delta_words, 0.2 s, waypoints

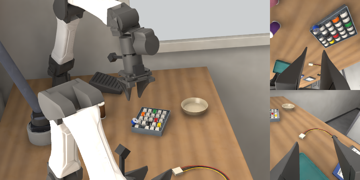R 14 732 825, 67 23 71, 73 -35 -58, 75. L -43 737 1181, 11 96 -24, 91 0 41, 34. Camera 859, -3 52 85, 100 5 0

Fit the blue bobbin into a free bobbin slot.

L down 6 ccw 8
